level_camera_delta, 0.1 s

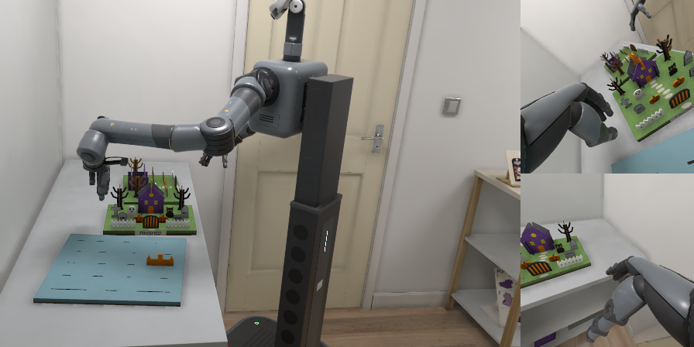R -139 686 2140, -19 85 -50, -86 10 50, 96, tips 17 -13 122, 29 106 123, 6 107 125, -18 107 121. L -442 619 1530, -3 100 8, 19 9 -98, 21, tips 17 -28 124, 25 -65 124, 6 -65 124, -13 -40 66. Base. Camera 764, 3 32 95, 100 -9 0

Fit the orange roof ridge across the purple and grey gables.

R500500500500500500500t500500500 L529507454498502499501i500500500m500500500r500500500 B500500500
